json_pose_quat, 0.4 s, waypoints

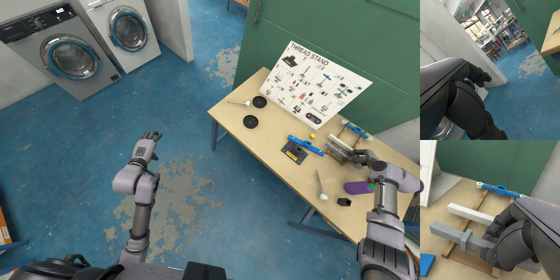R 537 -652 40, 25 34 -91, 80 -61 0, 8, tips 15 35 124, 21 58 125, 5 57 125, -12 43 56, -28 40 51. L 408 292 119, 43 6 -90, -90 -4 -43, 96, tips 15 12 123, 26 -105 124, 5 -106 125, -16 -106 122, -40 -102 103. Base. Head 9 67. Camera 218 10 738, 39 6 -92, 16 -99 0
{"right": {"position": [0.537, -0.652, 0.040], "rotation": [0.097, -0.875, -0.434, -0.193], "gripper": 0.008, "thumb": [0.015, 0.035, 0.124], "index": [0.021, 0.058, 0.125], "middle": [0.005, 0.057, 0.125], "ring": [-0.012, 0.043, 0.056], "little": [-0.028, 0.040, 0.051]}, "left": {"position": [0.408, 0.292, 0.119], "rotation": [0.173, -0.708, 0.671, -0.137], "gripper": 0.096, "thumb": [0.015, 0.012, 0.123], "index": [0.026, -0.105, 0.124], "middle": [0.005, -0.106, 0.125], "ring": [-0.016, -0.106, 0.122], "little": [-0.040, -0.102, 0.103]}, "base": [0.000, 0.000, 0.000], "head": [0.160, 1.163]}

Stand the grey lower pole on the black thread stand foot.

{"right": {"position": [0.559, -0.619, 0.109], "rotation": [0.032, -0.888, -0.458, 0.031], "gripper": 0.000, "thumb": [0.019, 0.064, 0.110], "index": [0.020, 0.043, 0.119], "middle": [0.005, 0.042, 0.118], "ring": [-0.012, 0.042, 0.056], "little": [-0.027, 0.040, 0.051]}, "left": {"position": [0.408, 0.291, 0.119]}}
